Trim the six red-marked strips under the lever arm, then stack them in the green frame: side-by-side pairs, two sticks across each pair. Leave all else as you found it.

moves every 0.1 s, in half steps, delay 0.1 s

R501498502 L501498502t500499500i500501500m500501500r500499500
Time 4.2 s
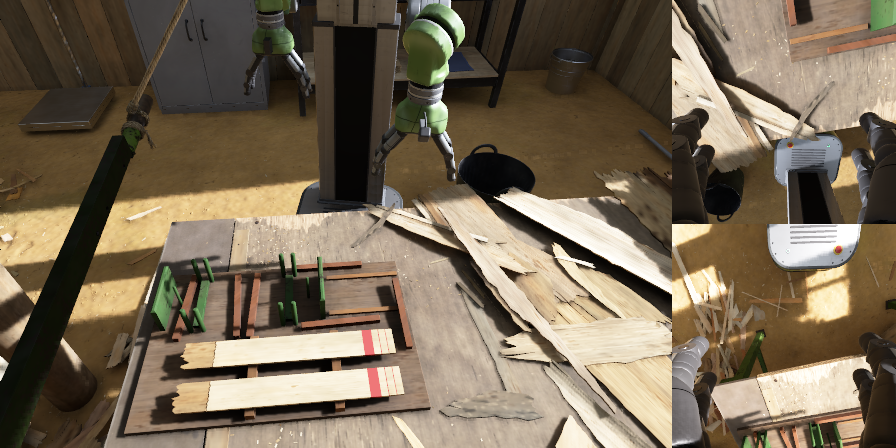C544 R460614491500600500599500488126t518426647i518574647m482574647r482426647e457579563 L535621418500600500401500512126t518574647i518426647m482426647r482574647e546575493

R502498499498498501500t500506500i500494500m500494500r500506500 L509498504500490500500t500494500i500506500m500506500r500494500
R502498496499494503500t500512500i500489500m500489500r500511500 L523496503500474500500t500488500i500512500m500512500r500488500
R503498493499488505500i500489500m500489500r500511500 L537494503500456500500t500488500i500512500m500512500r500488500
R504498491499484505500t500509499i500489499m500489499r500511499 L547494504500440500500t500491500i500511500m500511500r500489500
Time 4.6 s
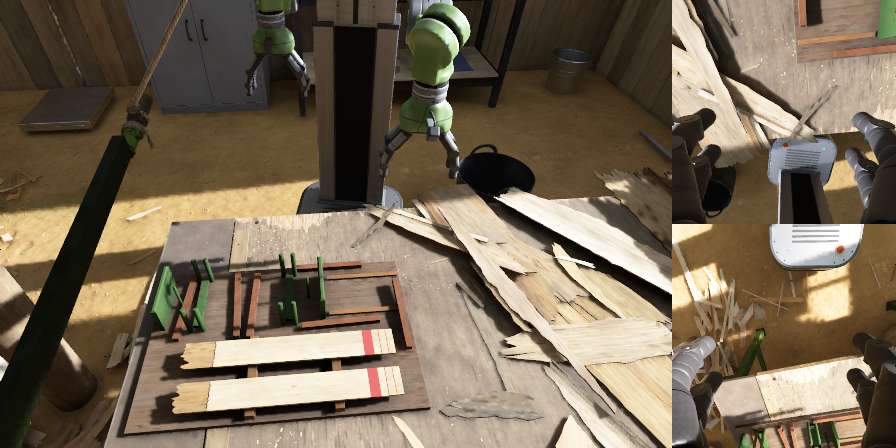C544 R460613491499600500600501491115t518435647i518566647m482566647r482434647e457579563 L538620419500600500400500500114t518565647i518435647m482435647r482565647e547575493

R504498488497482507500t500506500i500489500m500489500r500511500 L552494506500430500500t500494500i500511500m500511500r500489500
R505496485495480508500t500505500i500489500m500489500r500511500 L551494507500428500500t500495500i500511500m500511500r500489500
R505496485496476509500t500506500i500488500m500488500r500512500 L547494504500428500500t500495500i500510500m500510500r500490500
R505496485496474509500t500507500i500490500m500490500r500510500 L544494504500426500500t500494500i500504500m500504500r500496500
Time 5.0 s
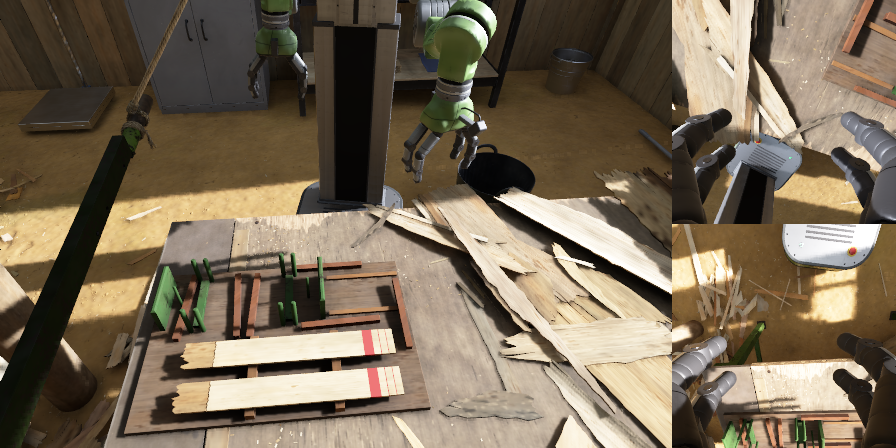C544 R461613487494600497600506505094t518443647i518553647m482553647r482447647e457579561 L548619419500600500412500452093t518557647i518448647m482448647r482552647e552577494

R505498485495472510500t500508500i500496500m500496500r500504500 L542492503500426500500t500492500i500503500m500503500r500497500
R505498485496472512500t500508500i500497500m500497500r500503500 L543494505499426498500t500500501i500506500m500506500r500494500
R503496486496472512500t500498500i500498500m500498500r500502500 L540494504500428500500t500490500i500522498m500522498r500478498
R504496488496472509500t500505500i500484499m500484499r500516499 L538494505500426500500t500499500i500501500m500501500r500499500
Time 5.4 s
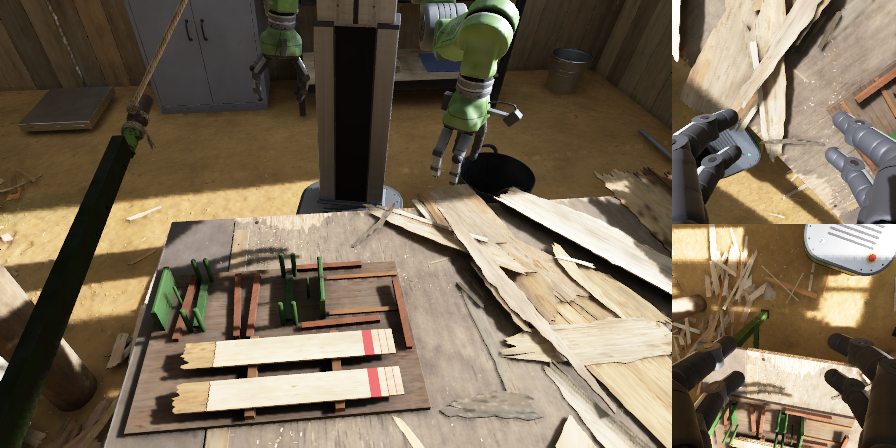C544 R462613484487599493596515524078t518452647i518546647m482546647r482454647e457579559 L557618420500600499449499414082t518551647i518454647m482454647r482546647e555578494

R504498488496472509500t500501500i500499500m500499500r500501500 L537494503502426499500t500493499i500505500m500505500r500495500
R504498488495472510500t500505500i500497500m500497500r500503500 L538494505502426499500t500501499i500489500m500489500r500511500
R504498488496472512500i500507500m500507500r500493500e500508500 L535494504500428500500i500493500m500493500r500507500e516492500
R504496488496472512500t500502500e500504500 L535494504500428500500t500502500e513494499
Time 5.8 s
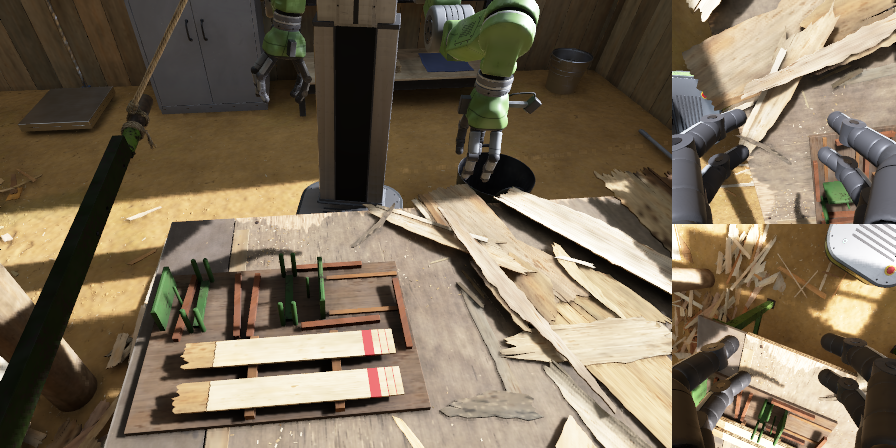C544 R463612480482597486588522542070t518454647i518540647m482540647r482460647e457580559 L565617420500600500499500400072t518546647i518457647m482458647r482543647e559579493

R503496489495474510500e500502500 L535494504500426500500e515494498
R504500491496474509500 L535496504500426500500e514498496
R503498489496472509500 L534494505500426500500
R503498489496472512500 L535496504499426498500
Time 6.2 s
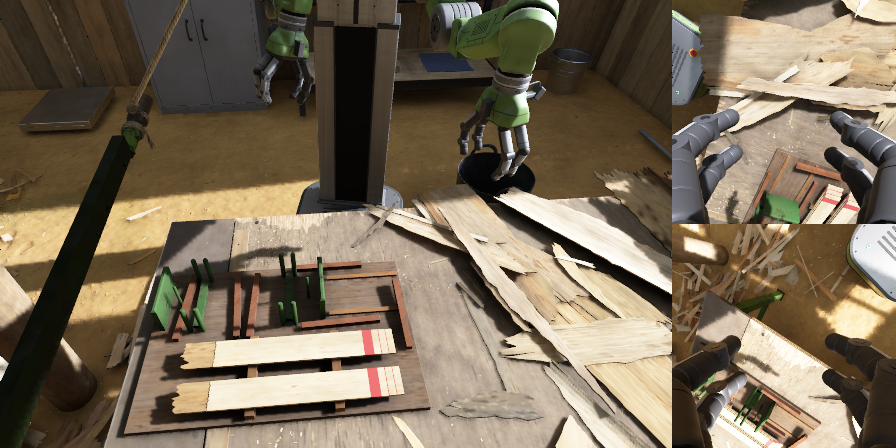C544 R464612478478595480576530558073t518455647i518544647m482544647r482456647e457581559 L572617421500600500550500413078t518548647i518453647m482453647r482547647e562578493

R503496489495472510500 L534494503499426498500
R503498489495472510500 L534494503500428500500
R503498489496472509500 L535494504500428500500
R503498489497472511500 L534494505500426500500
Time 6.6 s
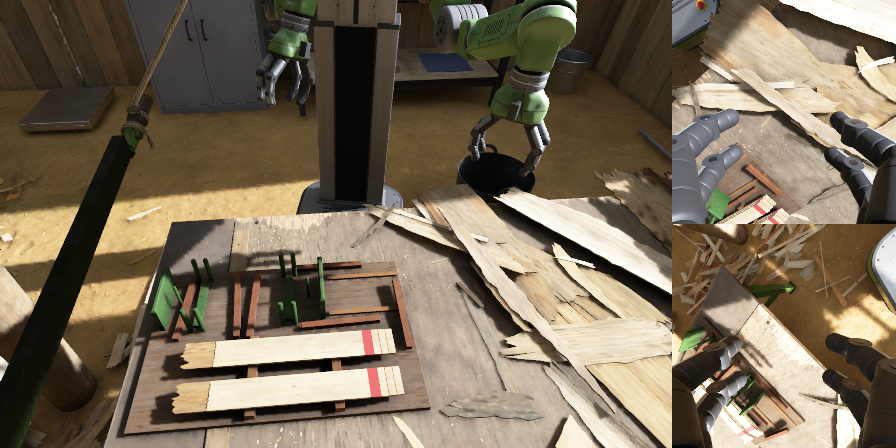C544 R464612474475593472560537571073t518455647i518544646m482544646r482456646e457582560 L580616421500600500587500450078t518548647i518453647m482453647r482547647e566579493

R503496489496472512500 L534494505500426500500
R503498489495472510500 L535494504500426500500
R503498489495472510500 L537494503500426500500
R503498489496472509500 L535494504500426500500
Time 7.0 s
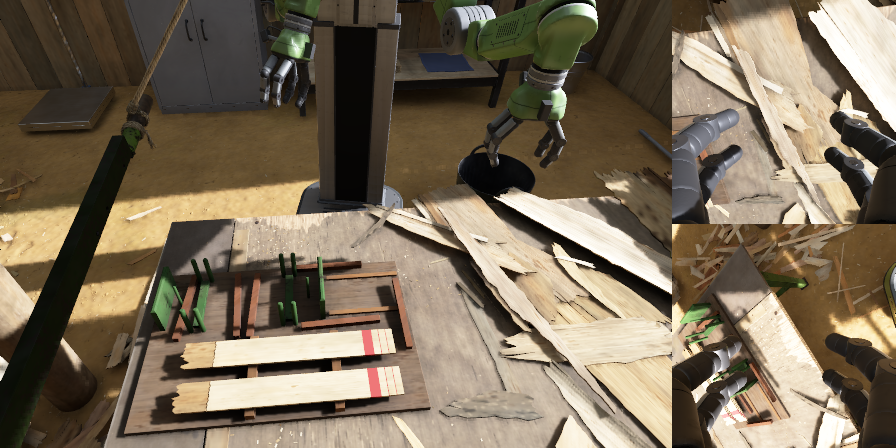C544 R465611471475590464541543580073t518455647i518544646m482544646r482456646e457583561 L587615421500600500600500502078t518548647i518453647m482453647r482547647e569579492

R502496487496474509500 L535494504500428500500
R502498487496474509500 L537492503500428500500
R503498486495474510500 L538492505500426500500
R503498489496476509500 L538492505500426500500
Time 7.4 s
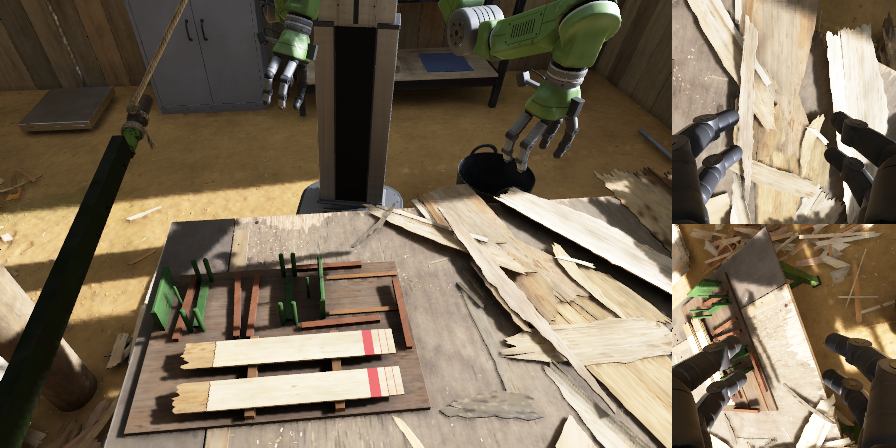C544 R466611468476587457522548585073t518455647i518544646m482544646r482456646e456584562 L595614422500600500586500552078t518548647i518453647m482453647r482547647e573579491

R503496489496478509500 L541494506500426500500
R501498490497480507500 L543494505499426498500
R501498490497484507500 L545492505499428498500
R501498490497486507500 L545492505500428500500
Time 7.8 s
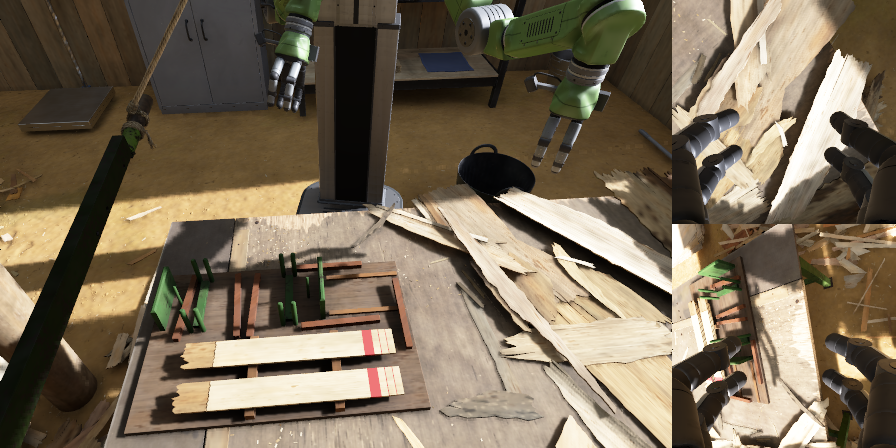C544 R466610465477585452506551586073t518455647i518544646m482544646r482456646e456585563 L604613422500600500547500588078t518547647i518453647m482453647r482547647e578578490

R502498492498486504500 L545492505500434500500
R500498493498488504500 L541492506500442500500
R500498496498490504500 L534492505500454500500
R500498496499492503500 L526494505499466498500
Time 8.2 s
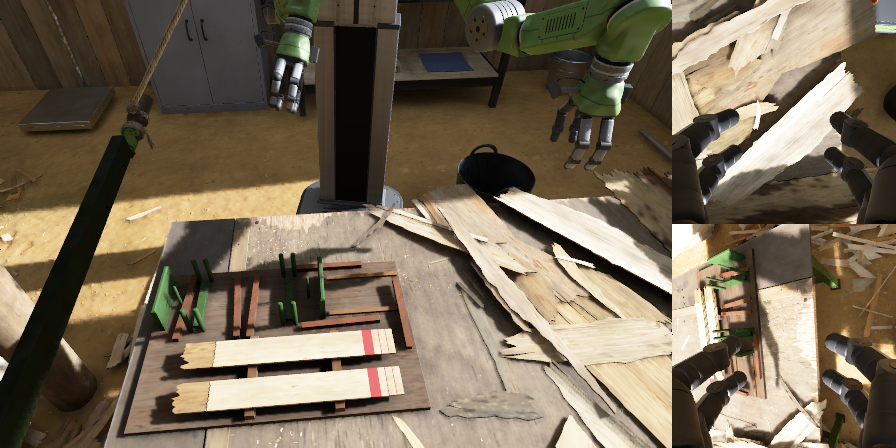C544 R467610463479583448496552585073t518455647i518544646m482544646r482456646e456586563 L614612423500600500504500600078t518547647i518453647m482453647r482547647e583576489

L516496504499480498500
R497498499498498501500
hold
hold
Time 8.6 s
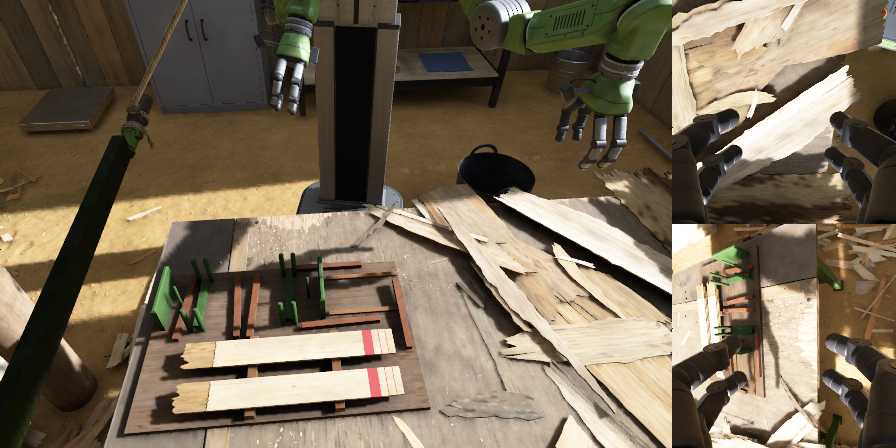C544 R467610462479582447493552585073t518455647i518544646m482544646r482456646e456586563 L617612423500600500491500600078t518547647i518453647m482453647r482547647e585575488

hold
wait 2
R498498504 L496496505
hold
L496496505
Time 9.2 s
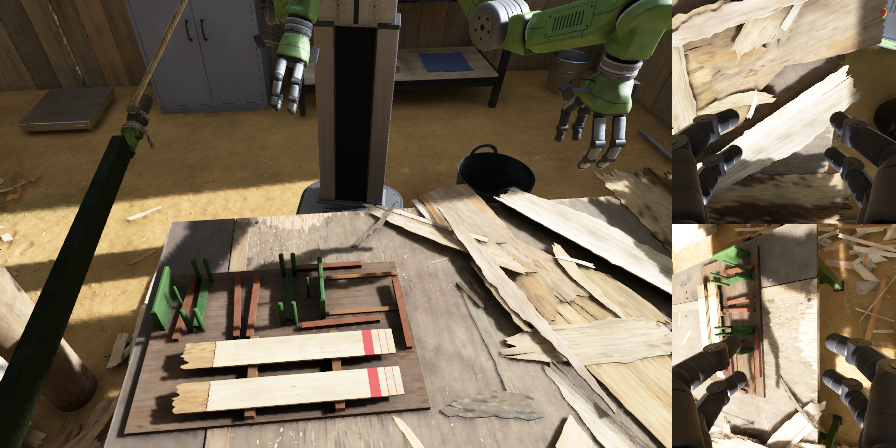C544 R467610462479582447493553585073t518455647i518544646m482544646r482456646e456586563 L617612423500600500492500600079t518547647i518453647m482453647r482547647e585575489

R498500504
hold
hold
R499506503e501508497 L499504503e501504497
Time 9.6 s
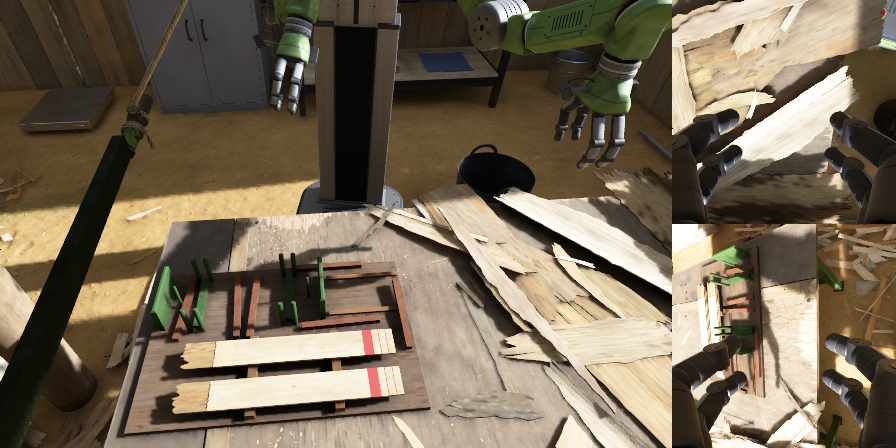C544 R467610462479582447493553585073t518455647i518544646m482544646r482456646e456586564 L616612423500600500492500600078t518547647i518453647m482453647r482547647e585575489

R499518503e501520497 L499516503e501518497
R498534501e501534497 L498532504e501534497
R497546502e500544500 L498544504e500544500
R497554502e500548500 L497552502e498546501
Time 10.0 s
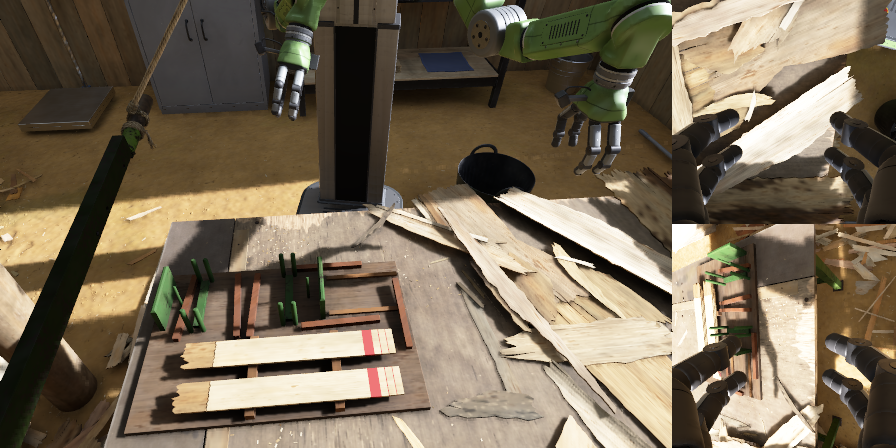C544 R467615462479582447493552585073t518455647i518544646m482544646r482456646e456589564 L616617423500600500492500600079t518547647i518453647m482453647r482547647e585579489

R499548503e500546500 L498548501e500542500
R499542503e501542497 L499542503e501540497
R499540503e501540497 L499538503e501540497
R497542502e501542497 L498538504e501542497
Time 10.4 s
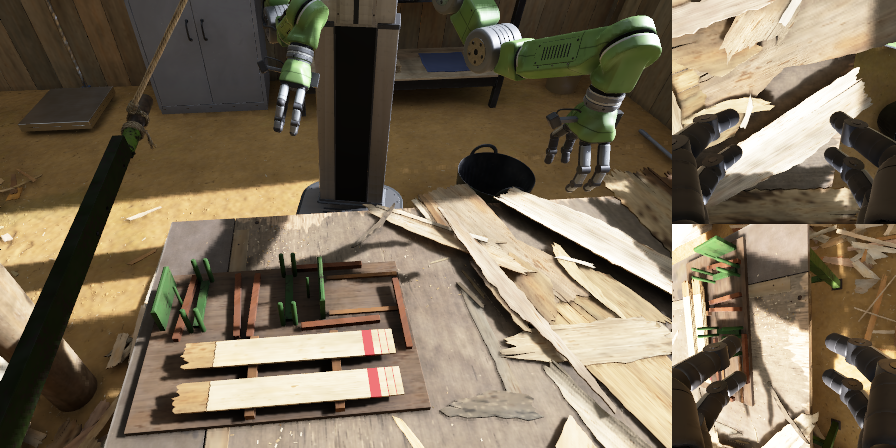C544 R467625462479582447493552585073t518455647i518544646m482544646r482456646e456599564 L617627423500600500492500600079t518547647i518453647m482453647r482547647e584588489

R497544502e501544497 L498540504e499542498
R498538501e501542497 L498536504e501540497
R499540503e501542497 L498538501e501540497
R499540503e501542497 L498540501e501542497
